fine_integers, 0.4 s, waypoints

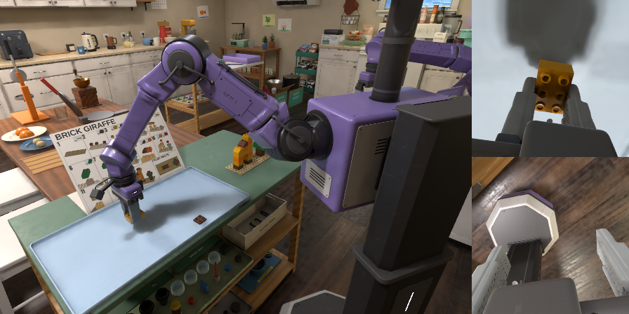R 354 -259 291, 0 0 -100, 0 -100 0, 94. L 285 642 66, 0 0 -100, -88 -48 0, 31. Base. Camera -465 564 618, 84 -29 -46, -34 -94 -2
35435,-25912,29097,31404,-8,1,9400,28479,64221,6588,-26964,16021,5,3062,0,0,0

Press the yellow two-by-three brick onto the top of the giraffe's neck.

35476,-25976,29064,31420,-8,0,9400,36298,50792,10738,-27020,16052,4,2126,6,-13,-2
